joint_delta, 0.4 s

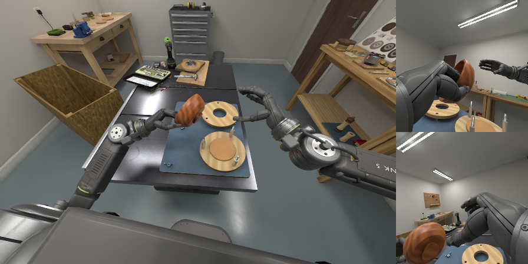R joints 74 66 -84 142 -24 -32 150, 443 -48 274, 30 90 -31, 81 -7 59, 71, tips 13 -2 104, 17 81 105, 3 81 105, -10 82 102, -23 79 90. L joints -3 34 2 122 120 -45 -20, 417 130 184, -1 -97 -25, -74 17 -65, 0, tips 17 -35 103, 17 -48 105, 5 -44 103, -10 -41 101, -22 -45 91. Torso joints 722. Base. Camera 128 14 517, 62 12 -78, 18 -98 0

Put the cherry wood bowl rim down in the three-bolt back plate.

R499500500500498500501501t500500500i500500500r500500500l499503498 L471363445513557634570500t496467477i499525486m499508496r501503498l500501500
